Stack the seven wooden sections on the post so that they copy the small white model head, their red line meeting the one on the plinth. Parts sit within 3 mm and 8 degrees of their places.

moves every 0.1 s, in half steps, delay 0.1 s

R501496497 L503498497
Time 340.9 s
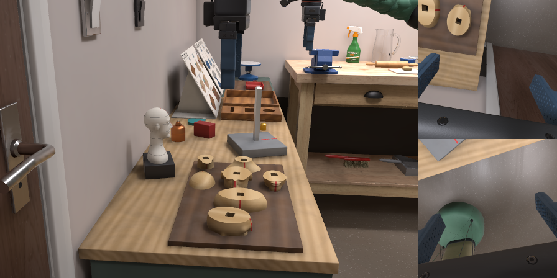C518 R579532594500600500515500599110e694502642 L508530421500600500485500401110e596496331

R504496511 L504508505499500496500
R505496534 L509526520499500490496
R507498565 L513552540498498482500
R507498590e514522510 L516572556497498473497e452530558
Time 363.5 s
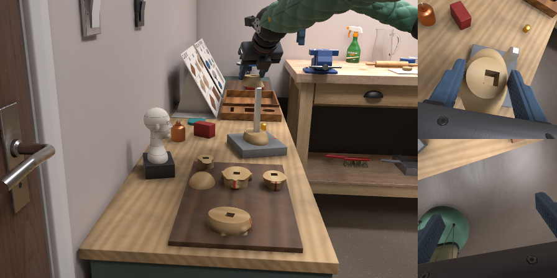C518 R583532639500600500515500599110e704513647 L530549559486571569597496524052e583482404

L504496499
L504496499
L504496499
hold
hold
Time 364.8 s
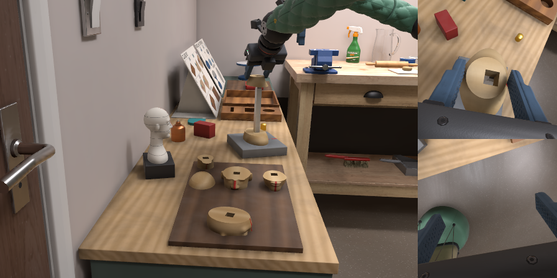C518 R583532639500600500515500599110e704513647 L536552576485571569597498524052e589477423

L509502514
L504504505
L501508497
L501512496
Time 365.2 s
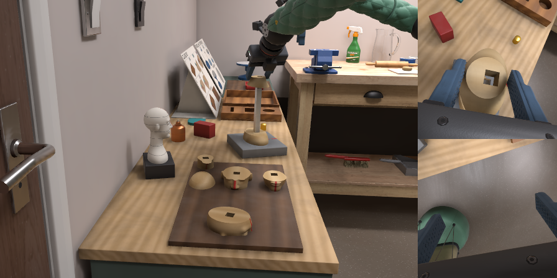C518 R583532639500600500515500599110e704513647 L537554578485571569597498524052e589478425

L501518497
L501526497
L504544499
L503560497e484538527
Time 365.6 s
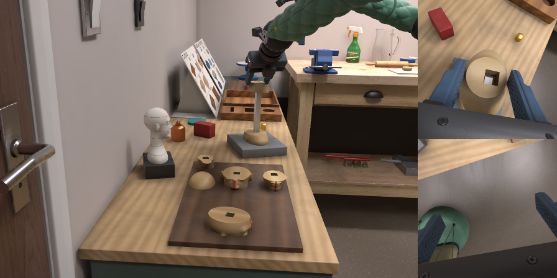C518 R583532639500600500515500599110e704513647 L537560578484571569597498524052e588480426

L504572499e483542531
L504574499e480546530
L504578499e479550530
L503578497e478554530
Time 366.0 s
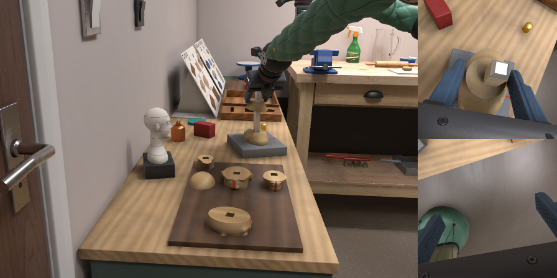C518 R583532639500600500515500599110e704513647 L537576578484571569597498524052e586485430

L503570497e480552528
L503566497
L504544499
L503530497
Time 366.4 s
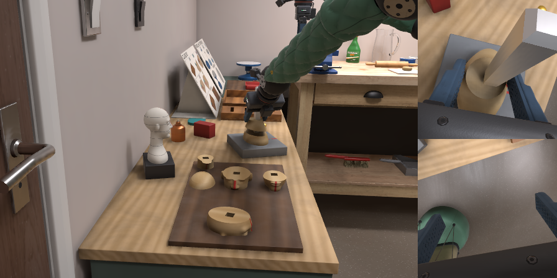C518 R583532639500600500515500599110e704513647 L537590578484571569597498524052e584490433

L504512499
L504502499500500500514
hold
hold
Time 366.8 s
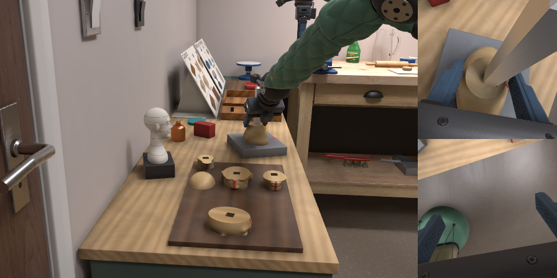C518 R583532639500600500515500599110e704513647 L537592578484571569597498524066e584491434

L501496497
hold
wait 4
L499496498
hold
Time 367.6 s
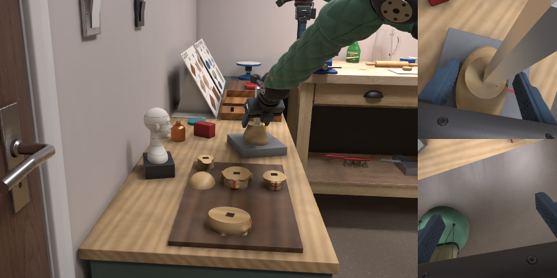C518 R583532639500600500515500599110e704513647 L537592578484571569597498524066e583491434

hold
hold
L506476481
L508456461498502501500
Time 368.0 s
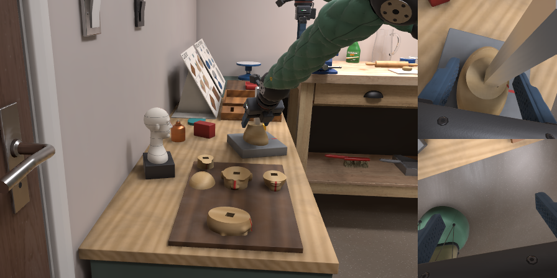C518 R583532639500600500515500599110e704513647 L537591577485571569597498524066e584490433

L502438436491502499500
L489440417479504494500
L458468404461508492500e484516463
L430506403450512489500e477544499
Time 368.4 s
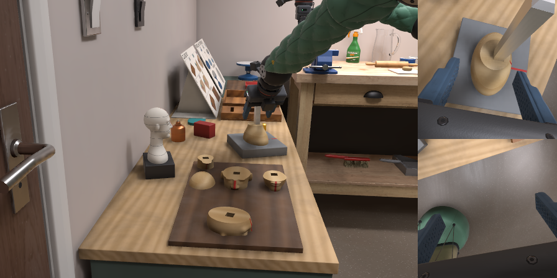C518 R583531639500600500515500599110e704513647 L534581561488580558598499522066e584485421

L411528405451514491500e472560516
L406532409462514494500e468568511
L408526413482512497500e465570489
L411524416498512501500e454588458
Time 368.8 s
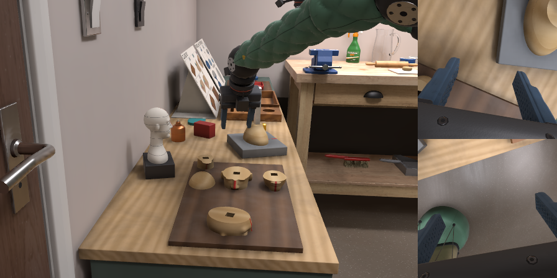C518 R582532639500600500515500599110e704513647 L515587544497593537599499512066e579494419

L413526423514512504500e449610429
L418532432525510504500e451616423
L442538454522506503500
L473536477511504503500
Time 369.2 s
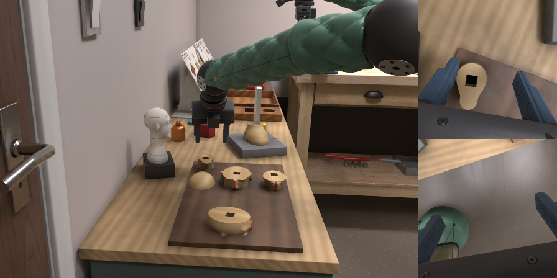C518 R582532638500600500515500599110e704513648 L498594530498588548600500505066e570512403

L494520494
hold
L501494497
L501498496502500499500
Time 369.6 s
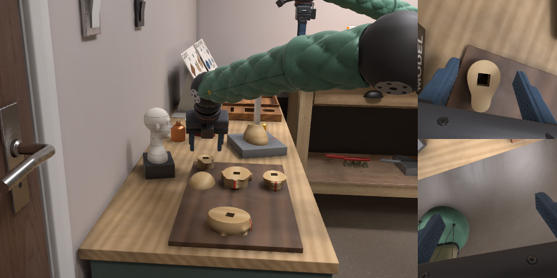C518 R583532639500600500515500599110e704513648 L497597530498587549600500504066e569514401

hold
L501498497
hold
hold
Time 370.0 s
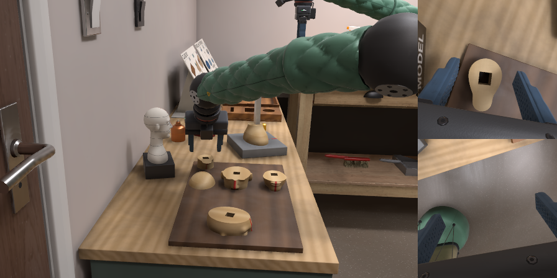C518 R583532639500600500515500599110e704513648 L497597529498587550600500504066e569515401

L504496499
L504496501
hold
hold
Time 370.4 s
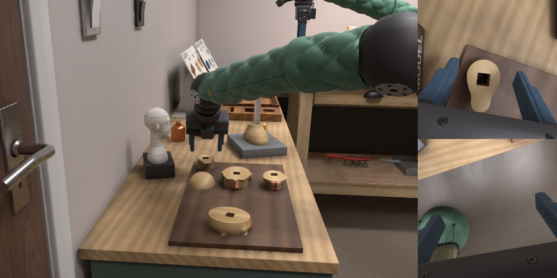C518 R583532639500600500515500599110e704513648 L497597530498587550600500504066e569515401

hold
L501504496500492500500
L500514494500484500500
L501526491501486502500
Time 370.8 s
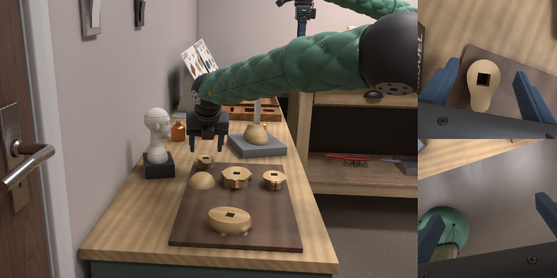C518 R583532639500600500515500599110e704513648 L497599530495587550600500510066e569514401

L502532493
L502530493
L501520496e494526519
L501508497
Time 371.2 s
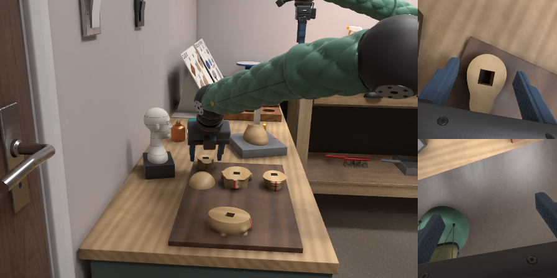C518 R583532639500600500515500599110e704513648 L497605529494587550599500512066e569516401

hold
hold
L503496497500500500475
hold
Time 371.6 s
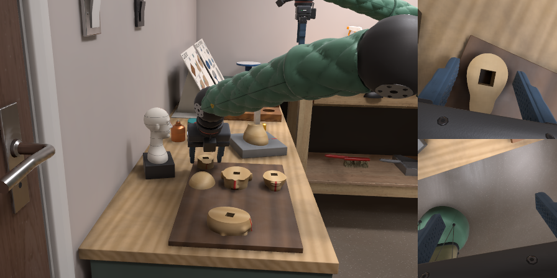C518 R583532639500600500515500599110e704513648 L497605529494587550599501512066e569516401

hold
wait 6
L501496497
L499496496
hold
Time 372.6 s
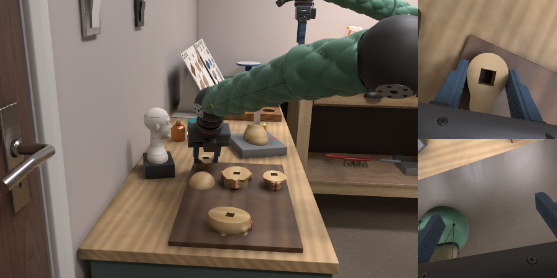C518 R583532639500600500515500599110e704513648 L497605529494587550599500512045e569516401

hold
hold
L501478497500500500490
L504454499500502500500
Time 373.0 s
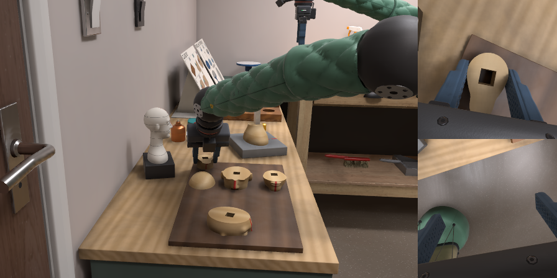C518 R583532639500600500515500599110e704513648 L497605528494587550599500512045e569516401

L509428501498514501500
L516416505497528499500e499504517
L522428508496546499500e495520529
L528452509494558500500e491538541
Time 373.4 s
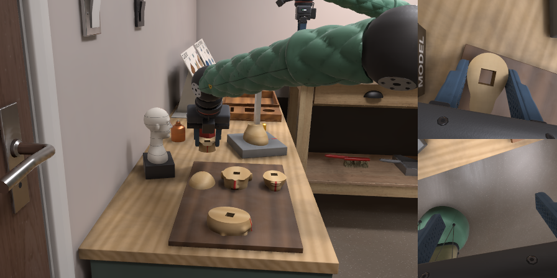C518 R583532639500600500515500599110e704513648 L499590529503588548600501494045e570513401

L531470511494566500500e489548554
L529476511494566502500e492544564
L530480509494566502500e496540569
L530478509495566504500e497536575
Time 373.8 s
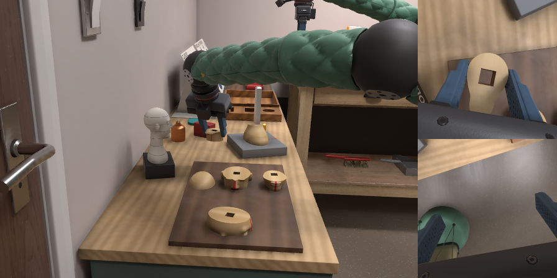C518 R583532639500600500515500599110e704513648 L505585532522590538586500448045e569519409

L528476508495564504500e503528577
L528480508495566504500e506526582
L528478508497566503500e508524586
L528480508497566505500e509522583
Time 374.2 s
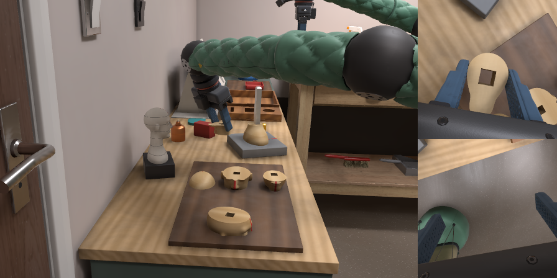C518 R583532639500600500515500599110e704513648 L511581534535592520548501412045e570521421

L526478508497566505500e513518584
L525478506497564505500e513516582
L523478507499564503500e517516583
L523480505499564503500e518512580
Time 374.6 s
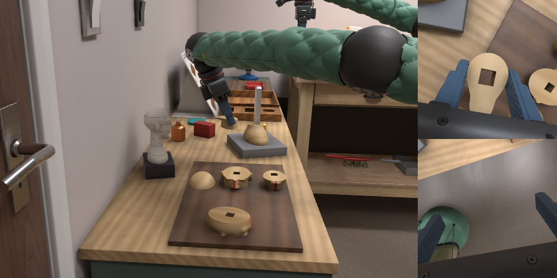C518 R583532639500600500515500599110e704513648 L515577536537593504508501400045e572521432

L523480507501564502500e519510576
L521478506501566502500e521510569
L523480507501568502500e521506569
L523480507501566502500
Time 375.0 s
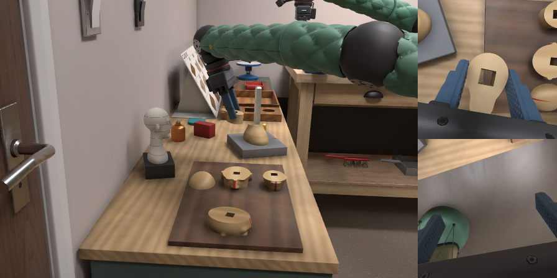C518 R583532639500600500515500599110e704513647 L520574538534593487462501408045e575518441

L522478508500564500500
L520478508500566500500
L520480508498566501500e520500554
L520478508498566501500e522492547
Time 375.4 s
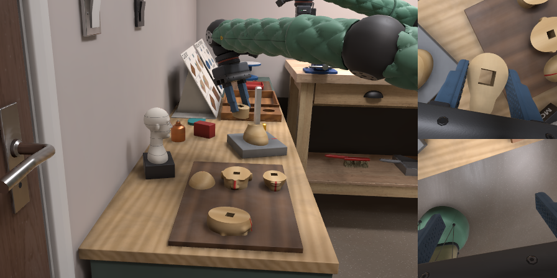C518 R583532639500600500515500599110e704513647 L523570540524593473424501435045e578515446

L518478511498564501500e522492546
L518478509498564501500e516496537
L518478509497566499500e516494530
L518478509497566499500e513492527
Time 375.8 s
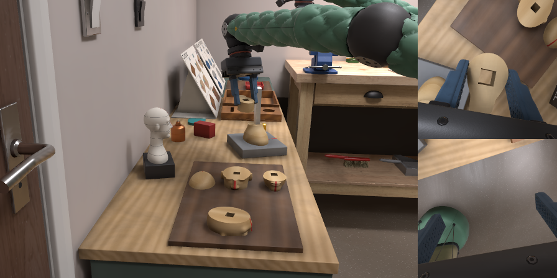C518 R583532639500600500515500599110e704513647 L527566542509593463403500477045e581510449

L516478511497566499500e515490525
L516478511496564499500e513490521
L517478513496566501500e510488518
L517476513496564501500e510486511
